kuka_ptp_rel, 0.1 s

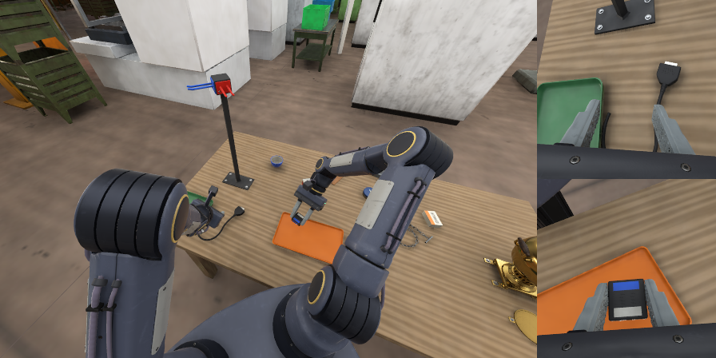R joints 45 38 19 98 -4 68 43, 361 -290 104, -28 60 -75, 91 42 0, 39. L joints -55 54 -40 116 144 17 14, 511 0 126, 60 -26 -76, -70 -63 -33, 58. Torso joints 510. Base. Camera 45 -33 763, 62 -26 -74, -39 -92 0

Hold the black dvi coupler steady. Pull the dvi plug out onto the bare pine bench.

R: PTP_REL {A1 1.26, A2 -0.15, A3 -0.57, A4 0.86, A5 -0.39, A6 -0.59, A7 -1.48}
R: GRIP(29.6)
